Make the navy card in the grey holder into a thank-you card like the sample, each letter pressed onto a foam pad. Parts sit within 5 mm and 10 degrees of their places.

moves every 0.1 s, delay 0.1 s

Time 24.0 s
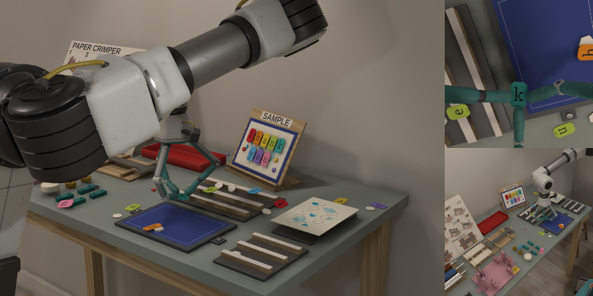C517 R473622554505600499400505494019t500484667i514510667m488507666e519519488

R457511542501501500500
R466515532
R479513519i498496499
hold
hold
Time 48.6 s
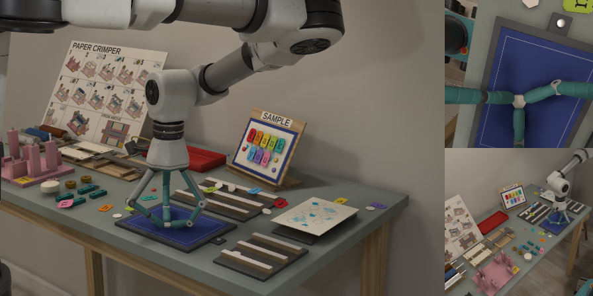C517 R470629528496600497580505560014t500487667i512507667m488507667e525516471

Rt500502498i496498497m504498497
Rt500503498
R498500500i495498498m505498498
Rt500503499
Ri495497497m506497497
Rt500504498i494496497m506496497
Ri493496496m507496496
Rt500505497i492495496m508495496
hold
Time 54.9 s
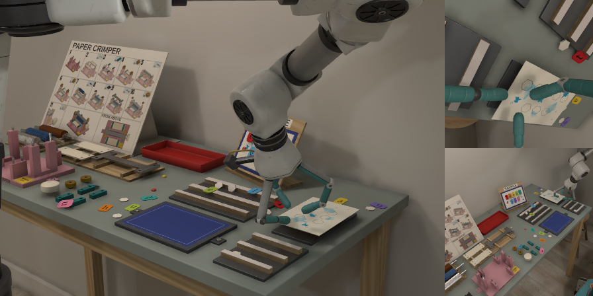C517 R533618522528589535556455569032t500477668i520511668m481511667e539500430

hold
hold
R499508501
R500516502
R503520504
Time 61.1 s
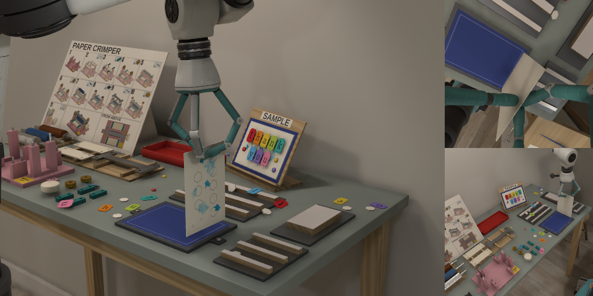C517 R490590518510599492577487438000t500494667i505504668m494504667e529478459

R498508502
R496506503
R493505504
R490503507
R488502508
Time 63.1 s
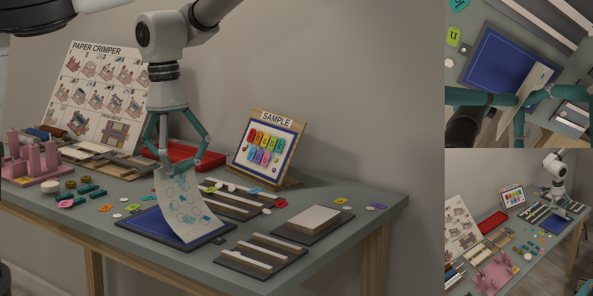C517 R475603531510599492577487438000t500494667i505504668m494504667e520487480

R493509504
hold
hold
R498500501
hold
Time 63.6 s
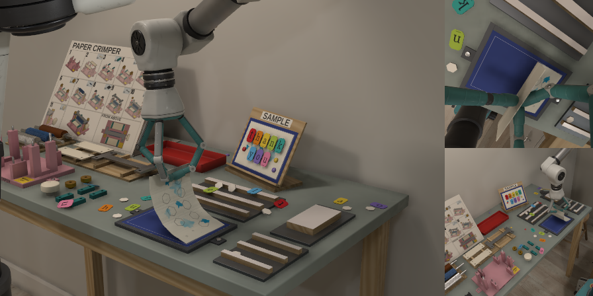C517 R473606532510599492577487438000t500494667i505504668m494504667e518489482

hold
R497503501
R496507502
R495511502
R495512503
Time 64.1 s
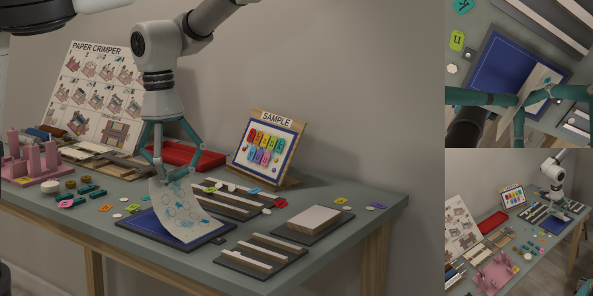C517 R472607533510599492577487438000t500494667i505504668m494504667e518490483

R493513504
R492515506
R491516506
R491517506
R491517506
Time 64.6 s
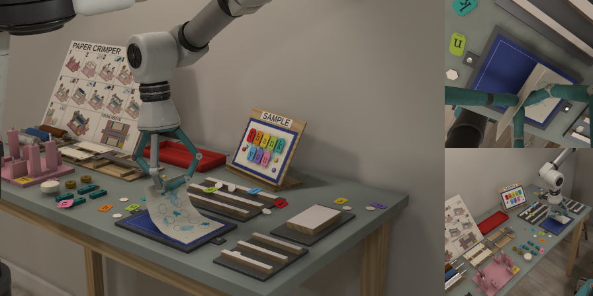C517 R470613535510599492577487438000t500494667i505504668m494504667e515494486

R491517506
R492516506
R492516505
R493515504
R494513503
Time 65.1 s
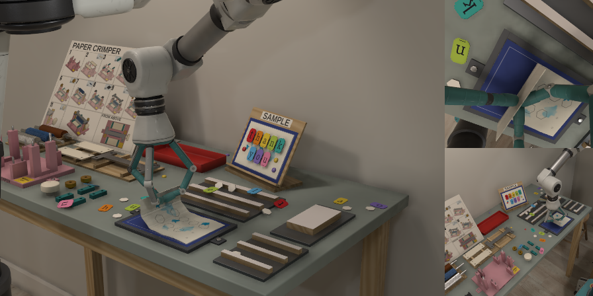C517 R467621537510599492577487438000t500494667i505504668m494504667e512500490

R496511502
R497509501501500500500t500502499m504498498
R499507500502500502500t500501499i499499499m501499499
R499505500504500504500t500499500i501500500m499500500
R500505499506500507500t500499500i501501500m499501500
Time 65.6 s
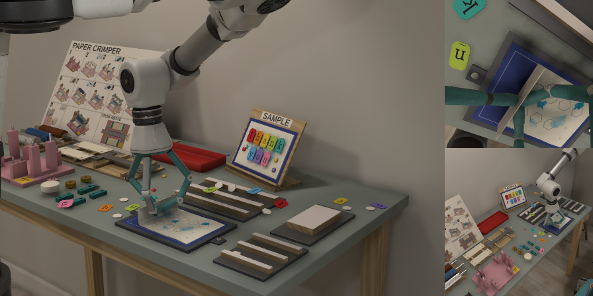C517 R466625538509599492577488438001t500493667i505504668m494504667e511503491

R500506499507500508500i501500500m499500500
R501507499508500509500t500498501i501500500m499501500
R500508499507500509500t500494502i504502500m496502500
R499509500506500507500t500489503i509504500m492504500
R499509500504500505500t500492504i505502500m497501500
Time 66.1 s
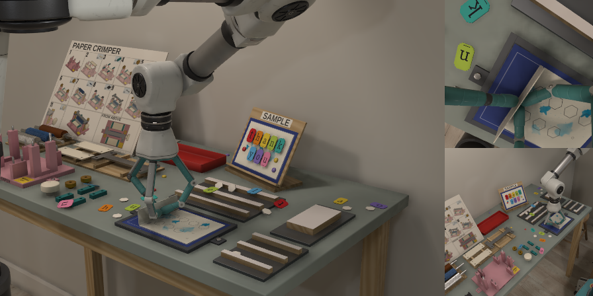C517 R465627539498600502578502437004t500493665i507505667m492505667e518506484

R499509499t500492503i504502500m497501500e505506493
R500506499t500494501i504501500m497502500e502504497
R499505499t500491500i508504501m493504501e500502500
R497504501t500494500i507503502m494504502
R496503502t500489500i511507502m489507502
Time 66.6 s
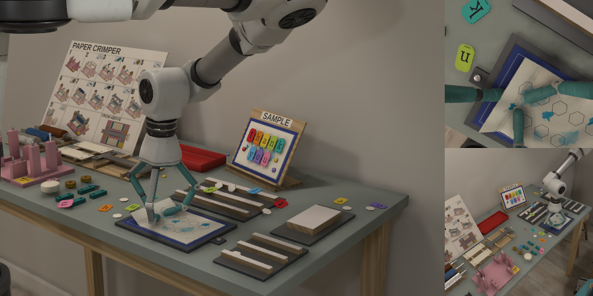C517 R465629539494600505577508437022t500479668i514508665m486507665e520508481

R494503503t500492501i510506504m490507504
R494503503t500486501i515510504m485510504
R494502504t500486501i515509505m485510505
R494502503t500488501i514509505m485509505
R497502501t500499500i510505505m489505505
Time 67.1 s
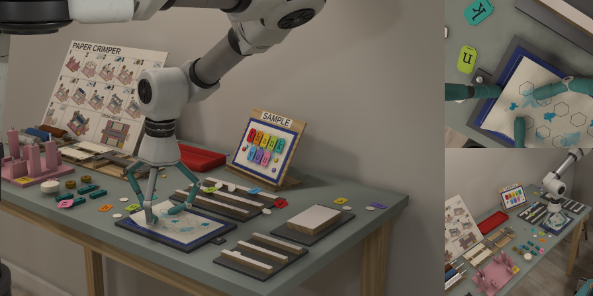C517 R464629540494600505577508437047t500469668i525515665m476516665e519508483

R497501501t500501500m492503506
R497499501i505502505m494501506
R496498502i504501505m496500505
R495496502t500501500i502499504m498499504
Ri500498503m499498503
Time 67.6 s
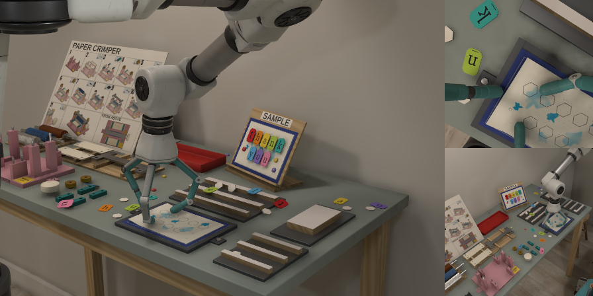C517 R463628541494600505577507437056t500470668i531519669m469519668e518507483

R496498501i498497501m501497502
Ri497497500m503497500
Ri496497499m504497499
Ri496498498m504498499
Ri496499497m504499498
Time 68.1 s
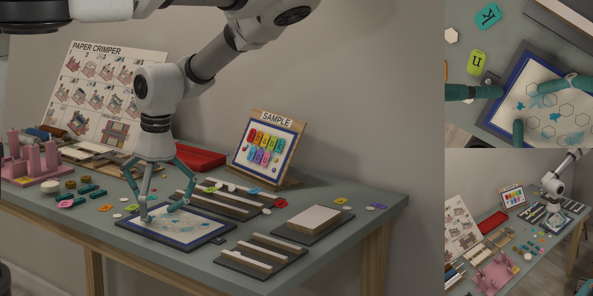C517 R462627541494600505578508437051t500471668i529516671m470516670e518507484

R499497500m503500498
R499493500
R494488507500498500500t500505500i496498500m504498499
R483483520500493499500i496497500m508495499
R470484537499486499500t500505500i496497500m505497500
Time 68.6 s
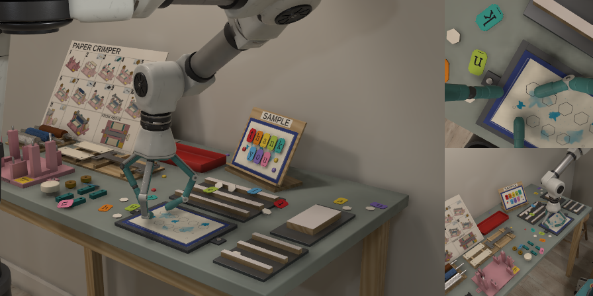C517 R462626542494600505578508438044t500472668i525514668m475515668e518506484

R457489553499478498500t500505500i496497500m504497500
R454496558498476497500t500505500i495498500m503498500
R456502553499479498500t500502499i497499499m504498499
R467503539500485499500t500501500i498499500m501499500
R481503521
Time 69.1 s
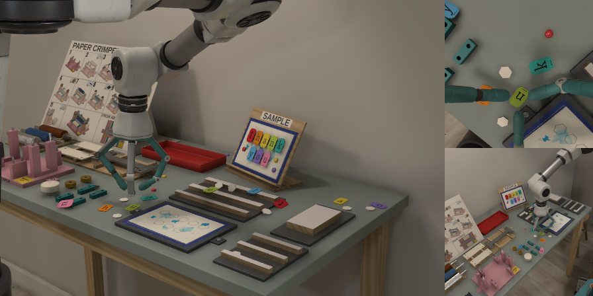C517 R447622560495600502591505460027t500480667i517510667m483510667e502510499

hold
hold
hold
hold
hold
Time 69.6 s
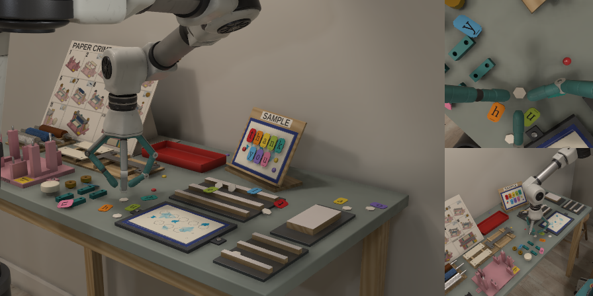C517 R443623566495600502594505466026t500480668i517510668m483509668e497512502

R499508500500502499500
R500515500500503499500
R499519499
R499517499
R499513499e496507502
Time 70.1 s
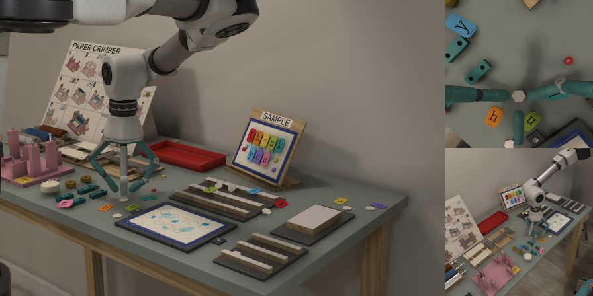C517 R443627566496600502593505464026t500480668i517510668m483509668e496514503

R499509500
hold
hold
hold
Rt500503500i498499500m503499500
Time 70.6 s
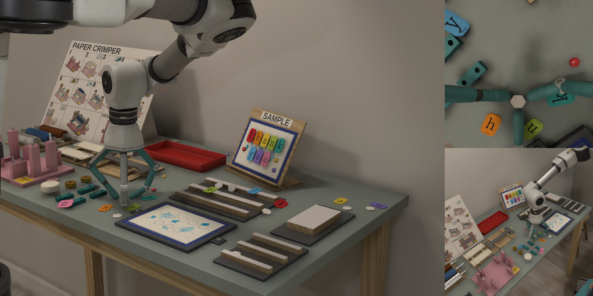C517 R443631566496600502593504464026t500480668i517509667m483509667e495516503

Rt500505500i496498500m504498500
Rt500505500i496498500m504498500
Rt500505500i496498500m504498500
Rt500505500i496498500m504498500
Rt500505500i496498500m504498500
Rt500501499i498499499m502499499
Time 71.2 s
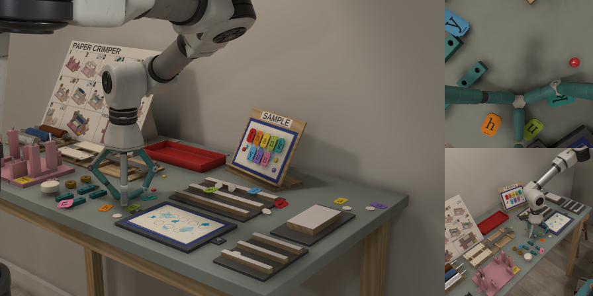C517 R443631566496600502593504464014t500488667i512507667m488507667e495516503

Rt500503498i495497497m505497497
Rt500502498
Rm504498498
hold
Ri496498498
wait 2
R499497500
R500492498
R506484493500499500500
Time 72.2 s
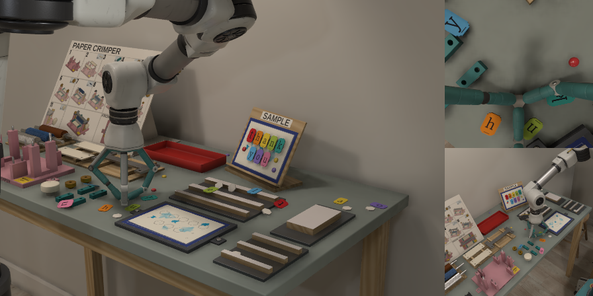C517 R443630566496600502593504464011t500489666i511506667m489506667e495516503

R514477485500497500500i495497497m505498497
R527479474500493500500t500503498m506497497
R538486464499490500500t500504498i494497497
R544494458499487500500t500505497i493496496m507497496
R545498457499487500500i492496496m507496496
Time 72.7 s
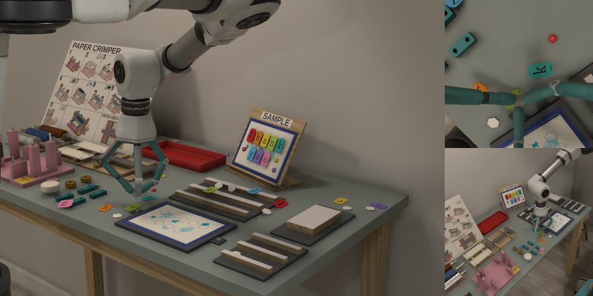C517 R453624557496600502596504471011t500489666i511506667m489506667e505510497

R538502462500489500500t500506496i492495495m508496495
R530503469500492500500e524494473
R518503481e515497482
R508501491499498500500
R501501497
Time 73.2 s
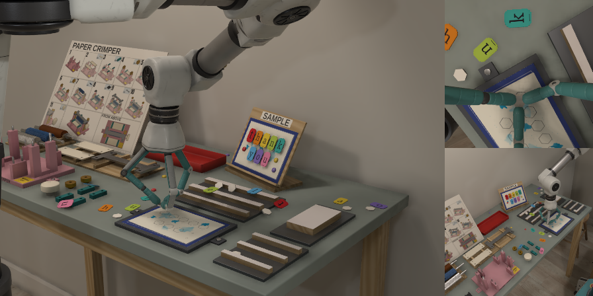C517 R467625544495600502599505484011t500489666i511506667m490506666e518507484

hold
hold
hold
R499503500
R499506500
R499508500
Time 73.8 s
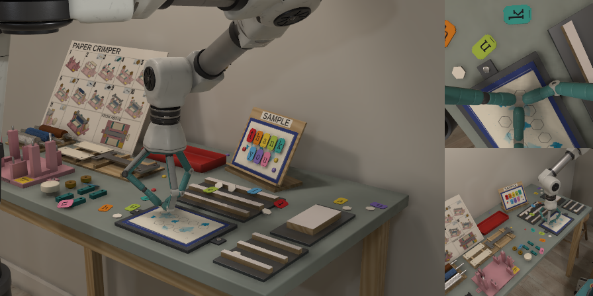C517 R467625544495600501599505484011t500489666i511506667m490506666e518507484

R499507500
R499505500
R499504500
hold
Rt500504498i494496497m506496497
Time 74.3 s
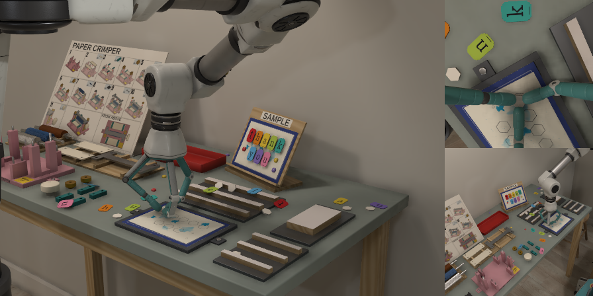C517 R467628544495600500599505484011t500489666i511506667m490506666e518509484

R499499500t500501499i498499499m502499499
R499498500t500499500i501500500m499500500
Rt500499500i501501500m499501500
Rt500498500i502501500m498501500
Rt500497501m498502501
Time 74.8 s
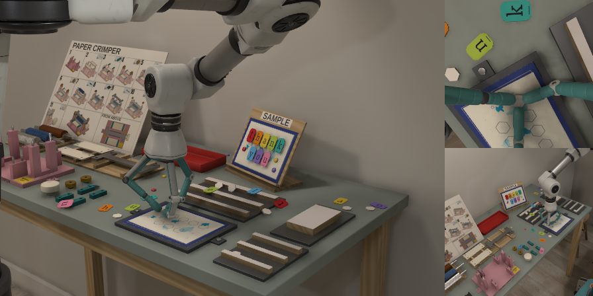C517 R467628544495600501599505484012t500488666i511506667m489506666e518509484

Rt500497501i502501500
Ri501501501m499501501
Rt500499501
R498497500t500499501m499500500
R498493499
R495488500500506499500t500496500i503502500m496502500
R490483500500518499500m497502500
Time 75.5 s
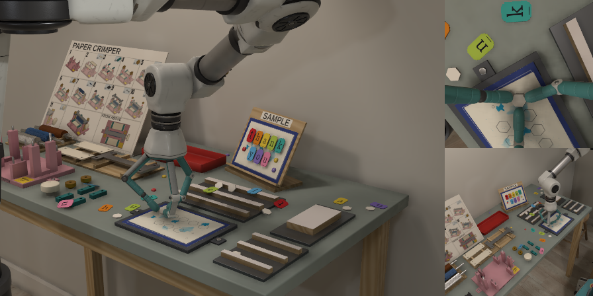C517 R467628544495600501599505484018t500484667i513508668m486508668e518509484

R484483500500533500500
R481486500500548500500
R481492499500557500500e493490509
R482495500500562500500
R483498500500564500500
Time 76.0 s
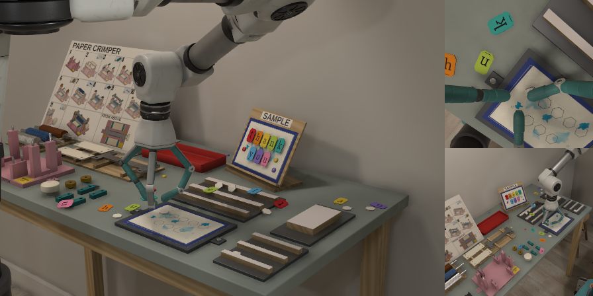C517 R462622544496600503581505441026t500481667i516510668m483510668e516505486

R483499500500565500500
R484499500501566499500
R485499500500566499500
R484499500500565500500
R485499500500565500500e489500511
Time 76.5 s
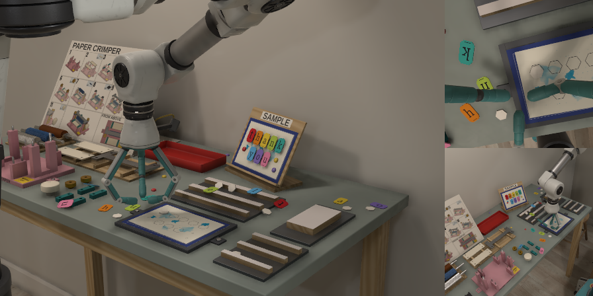C517 R456622544500600505503505400026t500481667i516510668m483510668e512503490

R485499500500565500500
R485499500500565500500
R484500500500565500500
R483501500500564499500
R481502500500559499500
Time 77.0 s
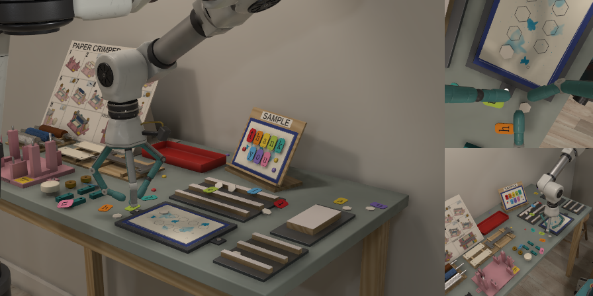C517 R450622544504600503422504437026t500481667i516510668m483510668e508503495

R478504500500550499500e486505512
R481503500501537500500
R487502500
hold
R497500500500503500500
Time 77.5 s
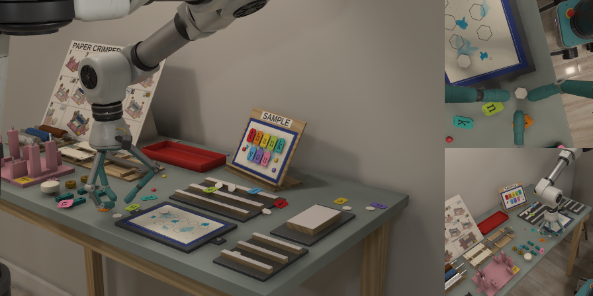C517 R443623544505600500400505497026t500481667i516510668m483510668e502505499

hold
hold
R500507499500495500500
R500514499500491500500
R500518499500491500500
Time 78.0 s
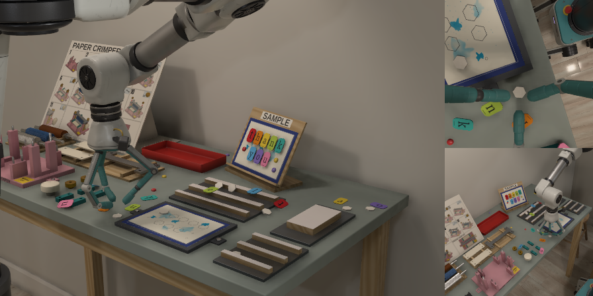C517 R443624544505600500400505499026t500481667i516510668m483510668e502506500

R499517499
R499513499
R499509499
hold
hold
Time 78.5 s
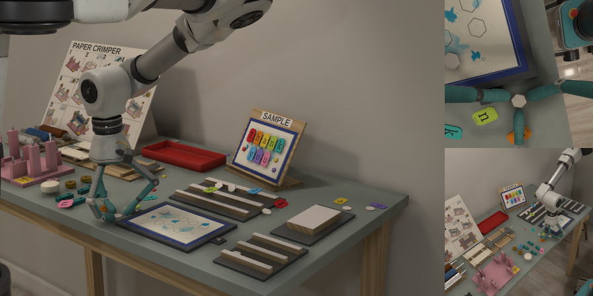C517 R443630543505600500401505491026t500481667i516510668m483510668e501510500

hold
Rt500505500i496497500m504498500
hold
Rt500505500i496498500m504498500
Rt500505500i496498500m504498500
Ri496498500m504498500
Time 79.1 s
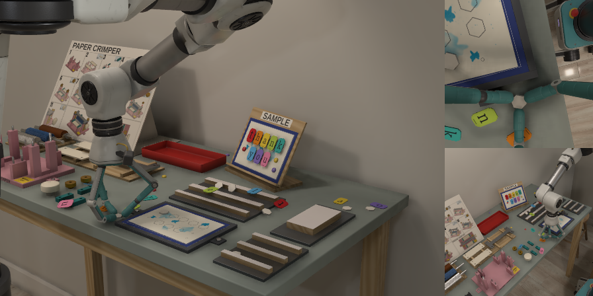C517 R443631543505600501401505491016t500486667i513507667m487508667e501510500

Rt500499500i500500501m500499500
Rt500502498i496498498m503498498
Rt500503498i495497497m505497497
hold
hold
R499496500
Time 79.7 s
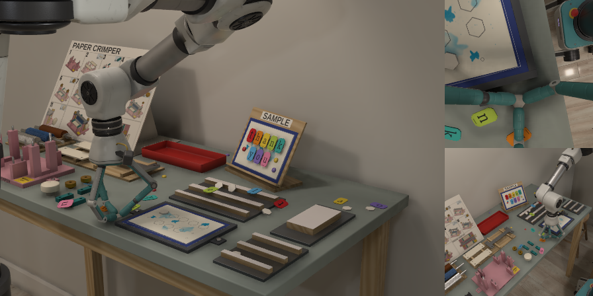C517 R443631543505600501401505491011t500489666i511506667m489506667e501510500

R501492500500498500500t500503499
R508484499500489500500t500504498i495498498m505497498
R517478497500478500500t500505497i494497497m506497497
R524480496500462500500
R528486495500449500500t500506496i493496496m507496496
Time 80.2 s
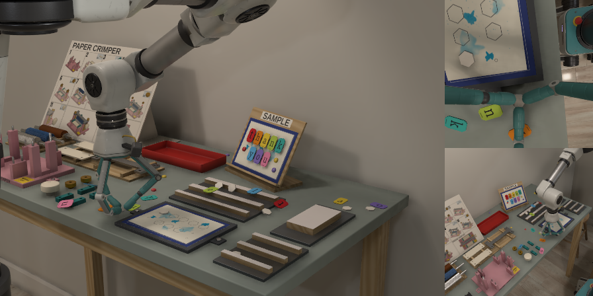C517 R447626543505600501403505477011t500489666i511506667m489506667e504507498

R528493495499440500500e522488480
R528497495499437500500t500507496i492495495m508495495e519491481
R527498495499435499500
R527498496500435500500
R528500496500436500500
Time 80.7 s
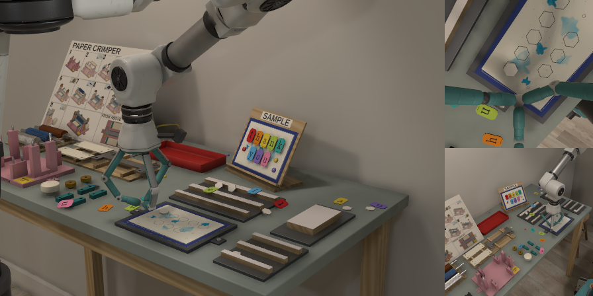C517 R458623541502600504453504412010t500490666i511506667m490506667e512502490

R529501495500438500500
R530503496501446500500
R528504495501456500500
R520504496500471500500
hold
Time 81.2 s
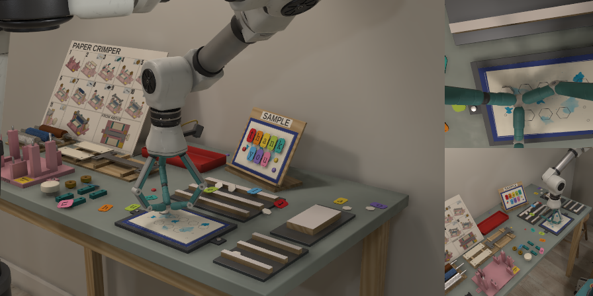C517 R471625540499600505527505404010t500490665i511506667m489506667e520503481

hold
hold
hold
hold
R499502500
R498506500
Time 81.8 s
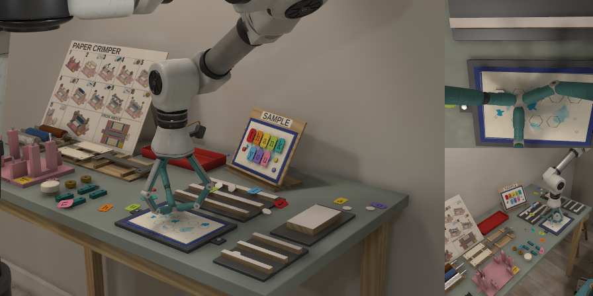C517 R472625539498600504535504407010t500490666i511506667m489506667e521504479

R498508500
R498507500
R499505500
R499503500
R499502500
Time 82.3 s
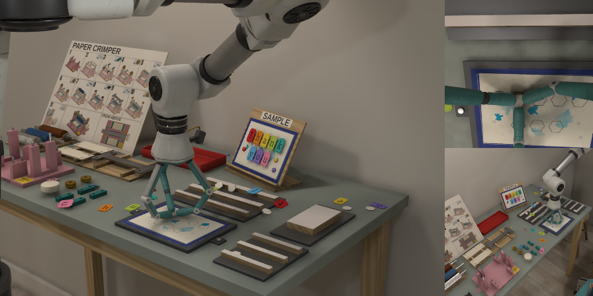C517 R472628539498600504535504407010t500490666i511506667m489506667e521506480

Rt500505498i493497497m506496497
R498499500t500502499i498499499m502498499
R498498500t500499500i501500500m499500500
Rt500498500i501501500m499501500
R499498500t500498500i502501500m498501500
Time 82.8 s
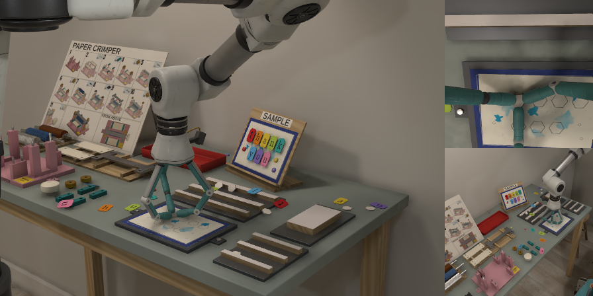C517 R472628539498600504535504407011t500489666i511506667m489506667e521506480

Rt500497500i502502500m498502500
Rt500497501
hold
Ri501500501m499500501
R498497500t500499501
R498493500
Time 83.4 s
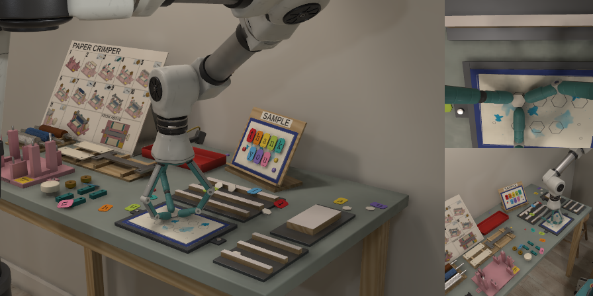C517 R472628539498600504535504407018t500485667i514508667m486508667e521506480

R502487495501506500500t500494501i505503500m495503500e506489492
R508480487502517501500t500488500i510506500m490506500e513483481
R515479479502532503500t500488500i511507500m489506500e520483469
R519483472503546506500m493504500e525486458
R522490469502557508500e525492454
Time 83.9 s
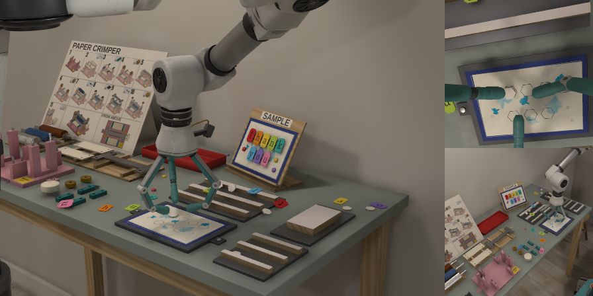C517 R475622535498600507514507401043t500472668i524514668m476514668e524501475

R522494468502562510500
R522497468500565511500
R521498468499565512500
R522499468497565512500e518506445
R522499468496564513500e515507444
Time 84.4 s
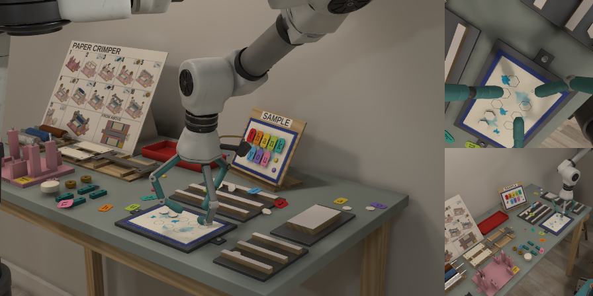C517 R485620523492599513432504427046t500471668i526515668m474514668e534500455

R522499468495564514500e512506444
R522500468494564516500e509509442
R522500469493563517500e507513437
R522501468492562517500e503519436
R521502469492556516500
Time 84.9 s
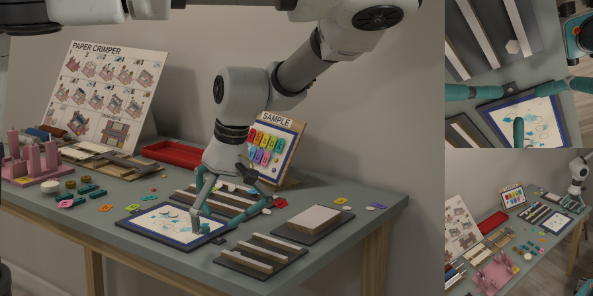C517 R494620510484597517402482508046t500471668i526515668m474514668e539503433

R520503471492548514500
R515503478494535511500
R508502487
hold
hold
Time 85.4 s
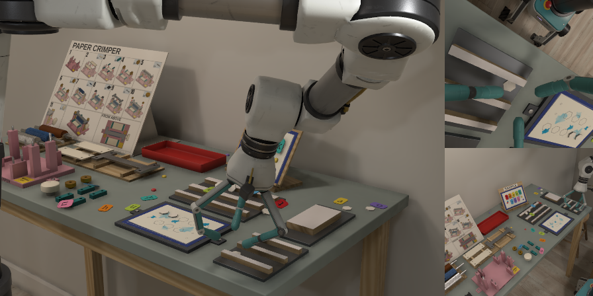C517 R500622501477595519425470559046t500471668i526515668m474514668e538508414

hold
R497504500
R496509499500500500500
R496511499
R497509500
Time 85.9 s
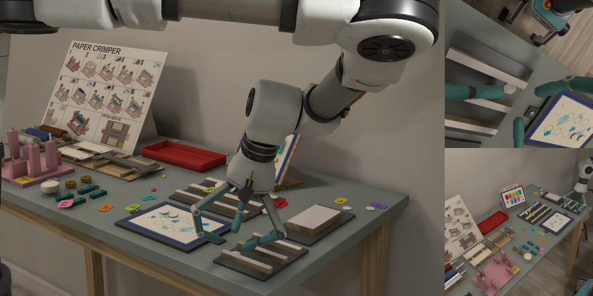C517 R500624500477595519426470560046t500471668i526515668m474514668e538509414

R498507500
R498505501
R496503503
R493501506
R491500509
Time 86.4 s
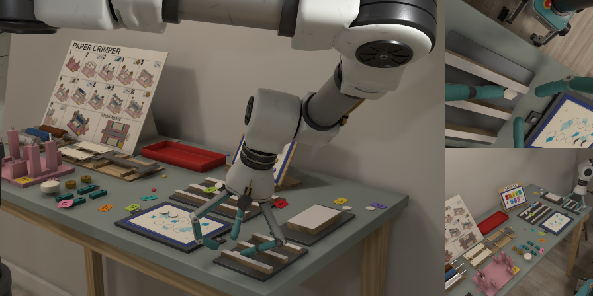C517 R499627501477595519426470560046t500471668i526515668m474514668e538510415

R491499510
R493499507
hold
hold
hold
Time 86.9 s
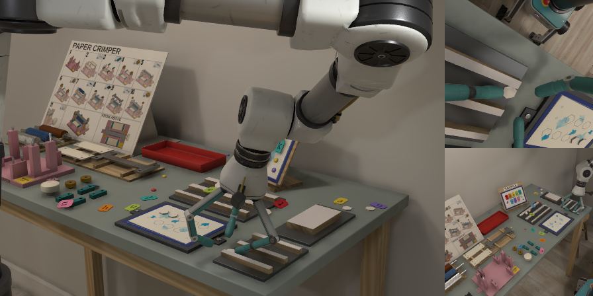C517 R497627504477595519426470560046t500471667i526515668m474514668e539511419

R499493500
R499488499499501499500t500503500i498499500m503499500
R499487498496502495500t500505500i496498500m505498500
R499491497491503491500i495497500e502484522
R500494497487504486500t500502499i498499499m502499499
R501495498485505483500t500505498i495497498m505497498e499486547
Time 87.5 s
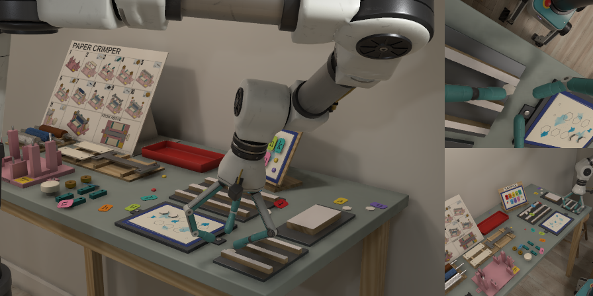C517 R498624503481597516426475562037t500475667i522513668m479513668e539508421

R501495498485505483500t500501500i499499500m500499500e498496541
R501495498488505485500t500499501
R501497498492503490500m498501501
hold
hold
